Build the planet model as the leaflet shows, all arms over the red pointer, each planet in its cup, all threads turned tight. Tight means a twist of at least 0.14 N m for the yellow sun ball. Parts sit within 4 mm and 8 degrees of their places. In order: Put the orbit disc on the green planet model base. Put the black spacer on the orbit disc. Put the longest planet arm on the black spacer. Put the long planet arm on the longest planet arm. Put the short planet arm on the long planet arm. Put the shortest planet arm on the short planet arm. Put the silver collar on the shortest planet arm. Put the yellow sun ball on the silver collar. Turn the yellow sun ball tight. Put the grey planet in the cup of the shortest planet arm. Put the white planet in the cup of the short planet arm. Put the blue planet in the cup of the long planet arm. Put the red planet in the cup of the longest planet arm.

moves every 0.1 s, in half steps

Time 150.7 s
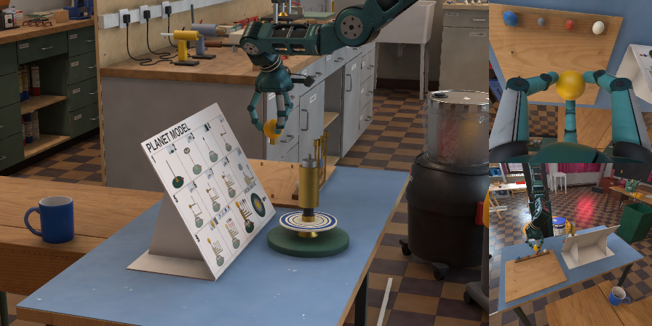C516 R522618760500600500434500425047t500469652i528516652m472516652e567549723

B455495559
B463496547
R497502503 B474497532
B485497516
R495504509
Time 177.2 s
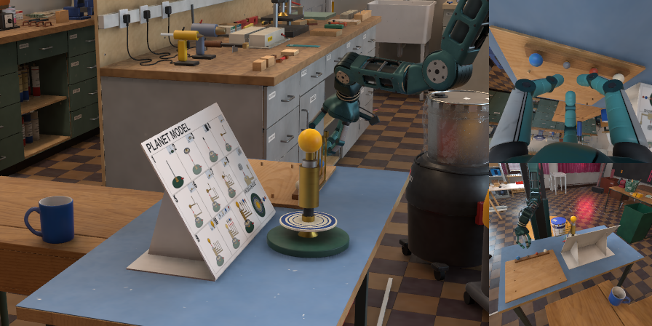C516 R554636774461592508448486416026t500478652i518510652m482511652e616572707

R485538531484498500500
R491522515490498501500
R497508505
hold
R500500498
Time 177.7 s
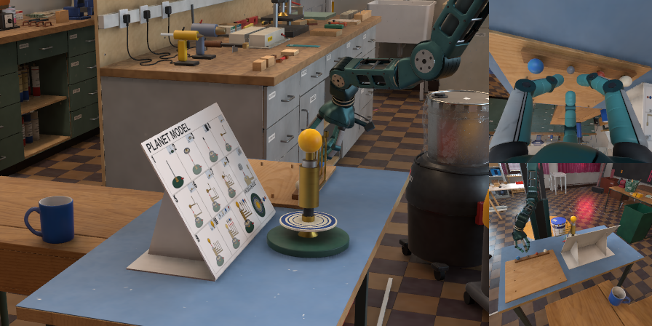C516 R552640777461592502449480416026t500478652i518510652m482511652e611568715

hold
R498510499
R494528501
R490538502
R488536501
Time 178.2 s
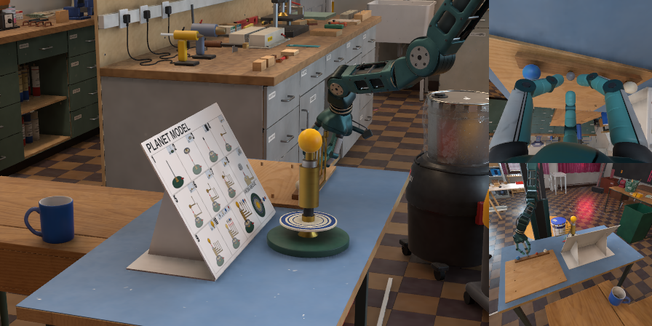C516 R551646776461592502449480416026t500478652i518510652m482511652e609566717

R490532501
R490528501
R492518500
hold
hold
R502502500
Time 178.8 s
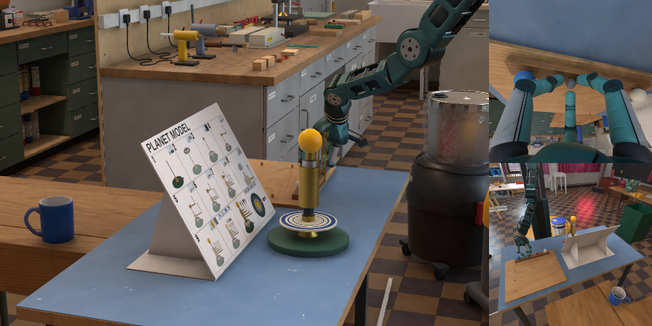C516 R549651777461592502449480416025t500479652i518510652m482511652e604562721

Rt500500501
hold
Rt500504500i496498500m504498500
Rt500504500
R500502498t500505500m504498500
Rt500504500i496498500m504498500
Rt500504500i496498500m504498500
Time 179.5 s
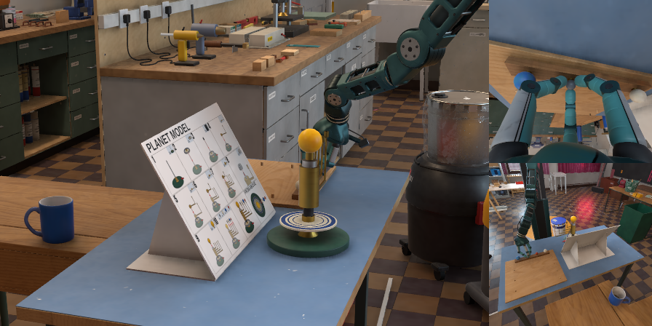C516 R549651777461592502449480416016t500485652i515508652m485508652e604562721

Rt500499500i501500500m502499500
Rt500503499i496498498m504498498
Rt500505497i494496496m506496496
Rt500504498i495497497m505497497
Ri496497498m504498498
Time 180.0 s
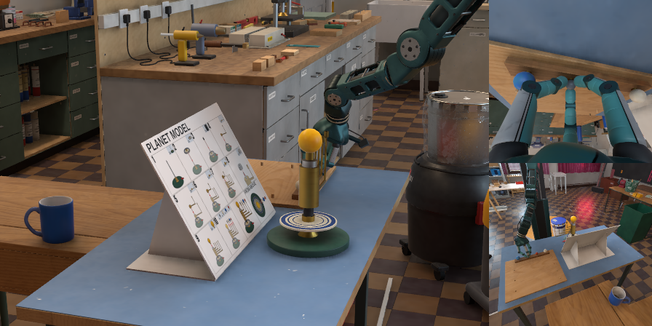C516 R549651777461592502449480416014t500486652i513508652m487508652e604562721

R500494500
R500486500
R500478500
R500472500
R500472500
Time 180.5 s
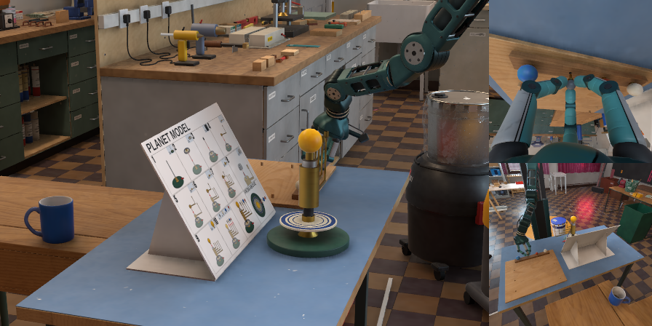C516 R549647777461592502449480416014t500485652i514508652m487508652e606564719

R500474500
R500480500
Rt500504499i495497498
R500498500m505497498
hold
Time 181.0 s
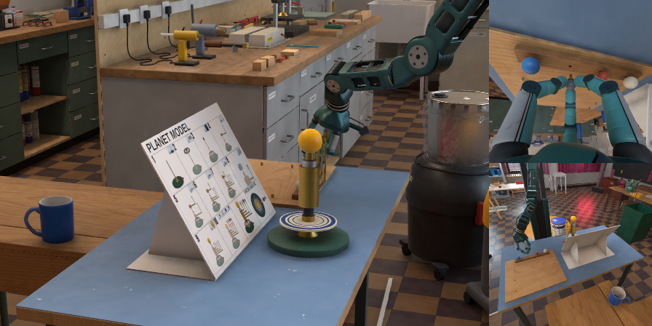C516 R549643776461592502449480416014t500486652i514508652m487508652e608565717

hold
R498478492
R497456480500498500500
R498438459500492500500t500504498i495496497m505497497
R498428443500488500500t500505498i494496497m506496497
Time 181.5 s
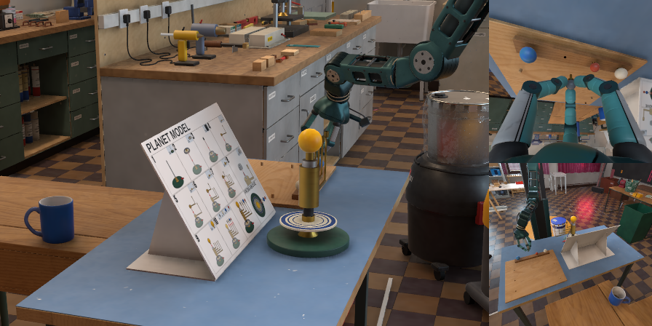C516 R548634772461592501452481415014t500486652i514508652m487508652e611569712

R494426429499486502500i494496497
R492428420499486502500i495496497
R493434415498484500500i495496497
R492438413498480500500
R491440409498478500500
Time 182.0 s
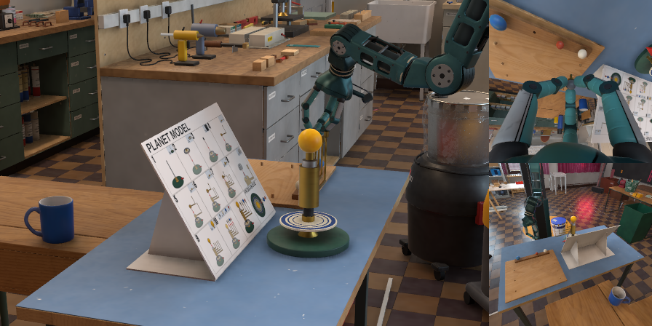C516 R547615750460592496465480409013t500486652i513508652m487508652e617574701

R491444407498478500500
R493446407498478500500
R492448405496476501500
R491454401496474501500
R489458402498472500500
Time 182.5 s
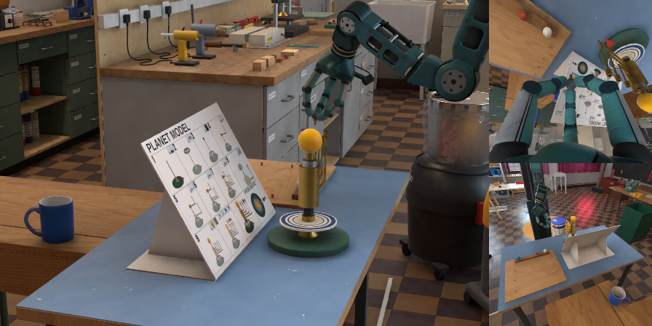C516 R545600724461591486485479403013t500486652i513508652m487508652e619575694

R489460400498472500500
R490464397498470500500
R490472397498470500500
R488482398496470501500
R490500405496472501500
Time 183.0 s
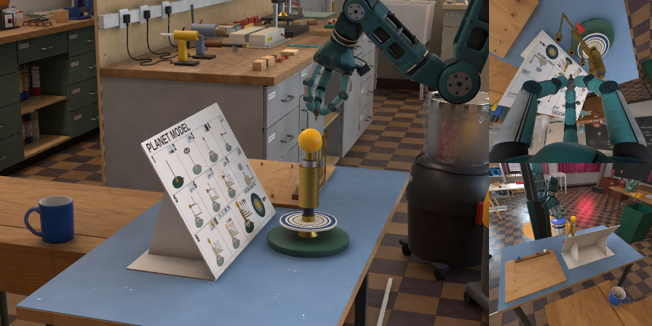C516 R543592696466591476511478403013t500486652i513508652m487508652e617575688

R492516421498476500500
R496528452498484500500
R498528476498492500500
R500518492
hold
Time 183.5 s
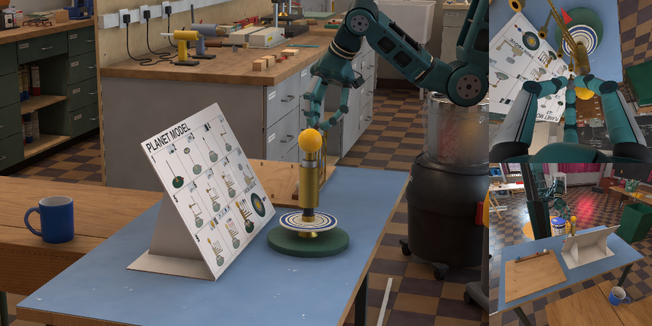C516 R542597684469590471524478406013t500486652i513508652m487508652e620576685

hold
Ri495496497
Ri495496497
R500506500i495496497
R500514500i495496498m505496497
R500516500i495496498
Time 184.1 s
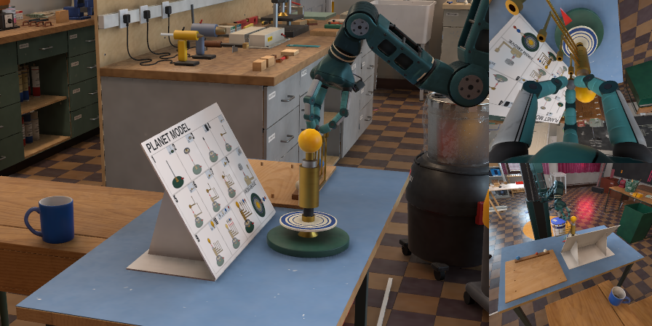C516 R542599684469590471524477406014t500486652i514508652m487508652e621576685

R500512500500500502500i495496498
R500508500i495496497
Rt500505497i495496497
R500500500i495496497
Rt500504498i496496498m504497498
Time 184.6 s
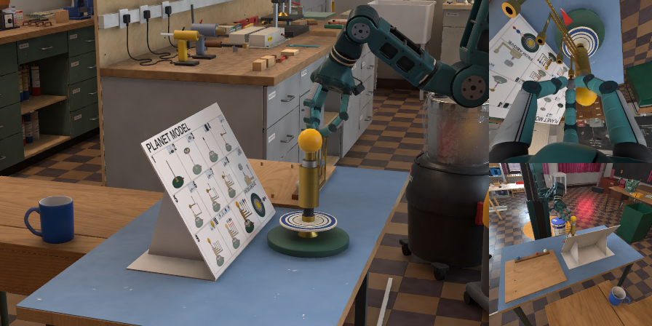C516 R542601684468590471524478405013t500486652i513508652m487508652e622577685

R500500500t500503499i498498499m503498499
R500508500t500501500i499499500m501499500
R500514500t500499500i501500500m499500500
R500512500
Rt500498499i502501499m498501499
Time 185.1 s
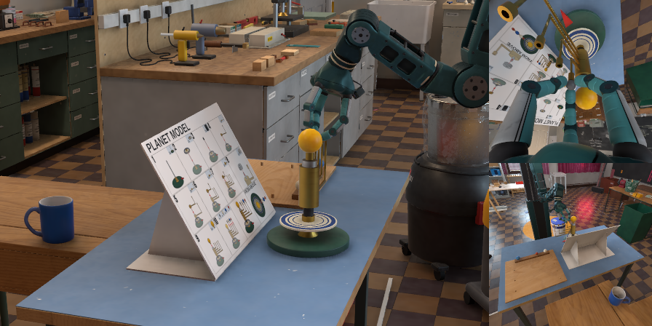C516 R542603684468590471524478406016t500485652i515508652m485508653e623577685

Rt500497500i502501500m498501500
Rt500494500i505503500m495503500
Ri504502500m496502500
hold
R502496501t500497500i502501500m498501500
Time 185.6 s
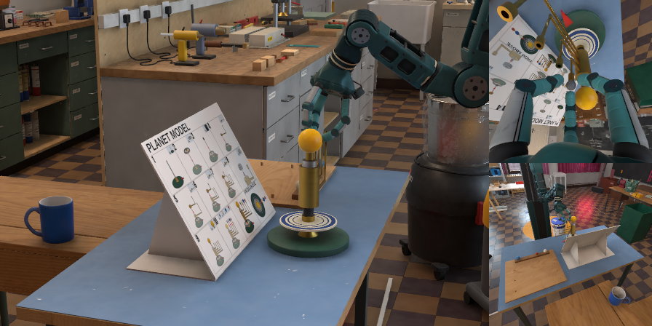C516 R542603684468590471524478405027t500479652i519511652m481511652e623577685

R508478506t500494500i505503500m495503500
R514458513502500501500
R518444520508508508500
R521440526515518517500
R521448534516526521500
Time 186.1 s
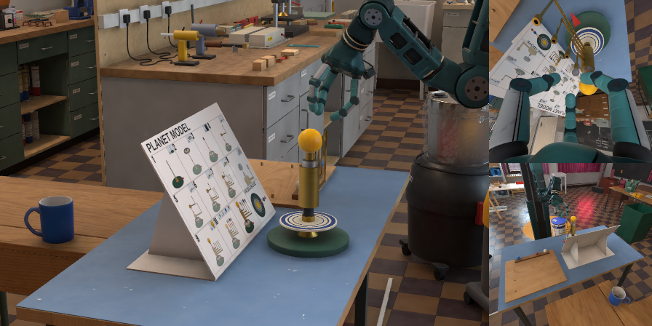C516 R546590689458589481517487402038t500473652i524514652m476514652e624577685

R518458545516528521500
R511476557517530516500
R506496564514532515500
R503518569514534513500
R502534574513534511500
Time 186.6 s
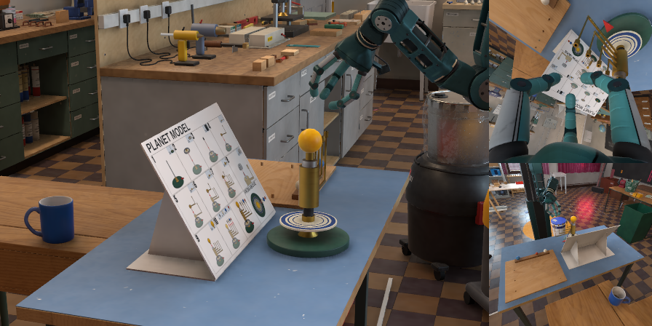C516 R548588707444582508488501401038t500473652i524514652m476514652e632578685

R503550578509536510500
R506564579504536507500
R507574577499532504500
R506582573493530504500
R505588567486526503500
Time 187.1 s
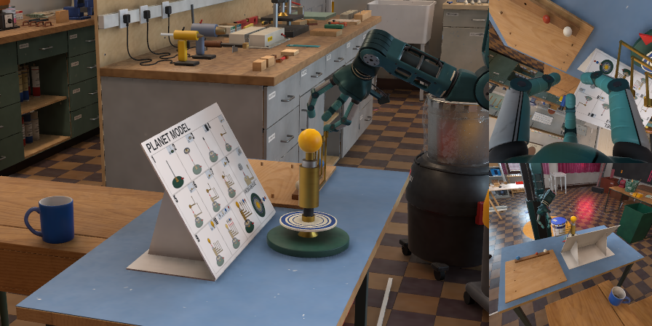C516 R549607728444579524459498409038t500473652i524514652m476514652e637579686

R504592563482522503500
R500596556479518505500
R494598547475514506500
R485592537475510508500
R480580526478504510500
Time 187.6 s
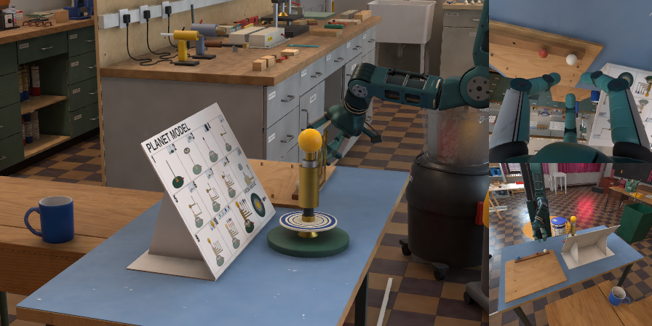C516 R547633741442580514448477418038t500473652i524514652m476514652e632578690

R481560513484502508500
R483540506489500505500
R490518502
hold
R500500500
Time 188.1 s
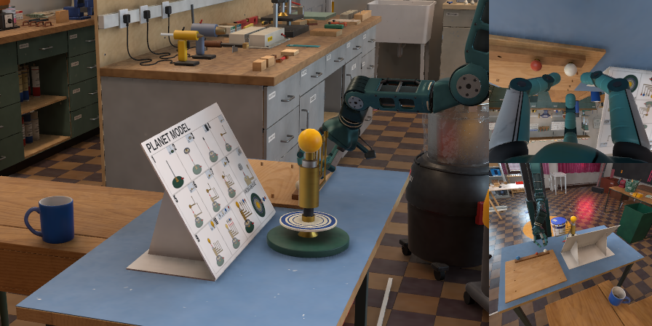C516 R545640742439579509449470420038t500473652i524514652m476514652e628577692

hold
R498502500
R492516500
R486532502
R482536503
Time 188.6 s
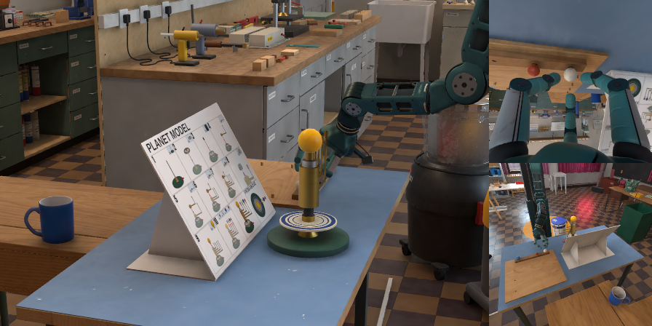C516 R542645743440579509449470420038t500473652i524514652m476514652e625577694

R482532503
R484526502
R486522502
hold
R498502500
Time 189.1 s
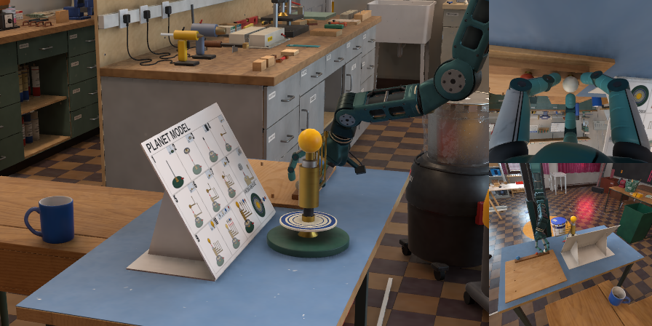C516 R539650743439579509449470420038t500473652i524514652m476514652e620575696

hold
Rt500499501
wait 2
Rt500504500i496498500m504497500
Rt500510500i491495500m509495500
Rt500512500i490495500m510494500
Rt500507500i491495500m509495500
Rt500501498i497498498m504498497
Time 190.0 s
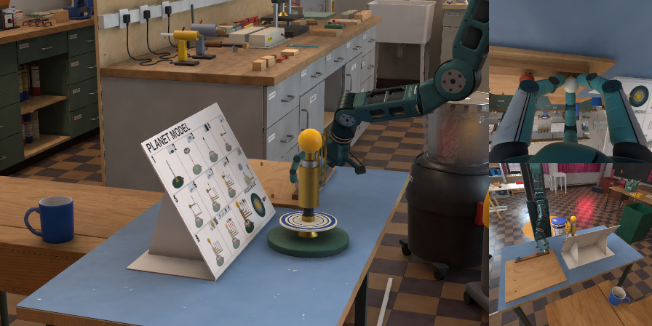C516 R539650743440579509449470420024t500481653i518510653m482511654e620575696

Rt500505496i493496495m508495494
Rt500508495i489494493m511493492
Ri490494494m511494494
Rm510494495
R500500500
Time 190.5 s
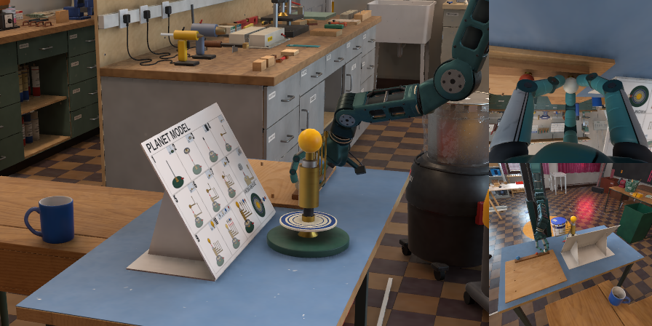C516 R539650743440579509449470420023t500481652i518510652m483510652e620575696

R500494500
R500486500
R502478500
R502474500
R500472500
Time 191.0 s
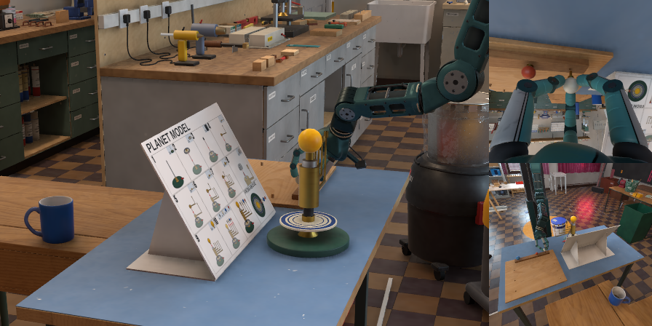C516 R539646743440579509449470420023t500481652i518510652m483510652e621576695

R500474500
R500480500
hold
hold
hold
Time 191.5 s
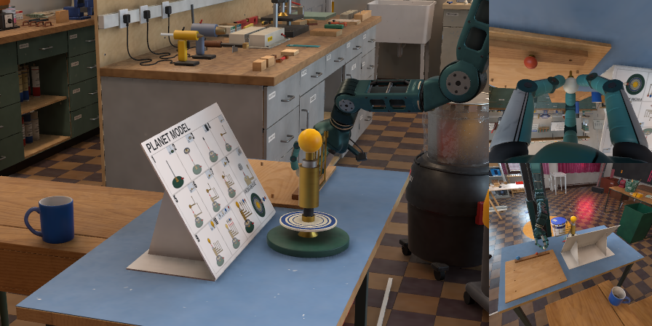C516 R539642743440579509449470420023t500481652i518510651m483510652e622576695

hold
hold
R498500500
hold
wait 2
R497480495
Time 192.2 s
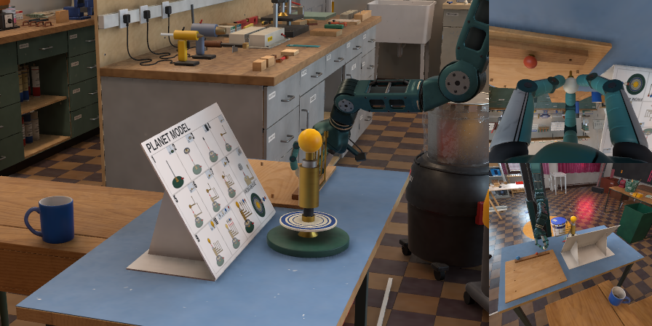C516 R539641743440579509449470420023t500481652i518510651m483510652e622576695

R489460488500496502500
R476442479498492500500
R463432470498490500500
R453428463500488500500
R453428454498486500500
